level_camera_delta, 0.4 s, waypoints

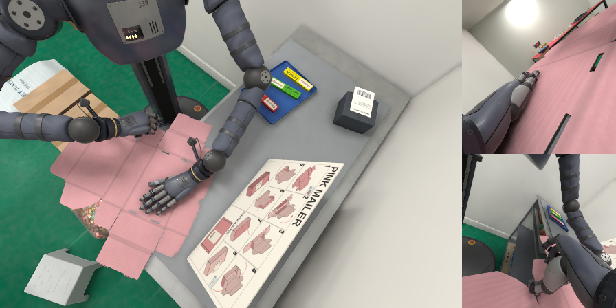R -240 746 366, 22 97 13, 82 -26 51, 45, tips 12 6 123, 14 89 124, 6 44 75, -10 41 66, -21 39 59. L -163 813 144, -37 90 -23, 76 43 48, 30, tips 56 -104 74, 27 -144 95, 3 -155 100, -18 -146 97, -40 -123 85. Camera 1617, 6 94 34, 100 -7 0

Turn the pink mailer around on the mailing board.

R438500485500500500505t503494500m500500499r500500500l500500500 L499504503501500498498t500501501i500501501m502504505r500502502l500500501
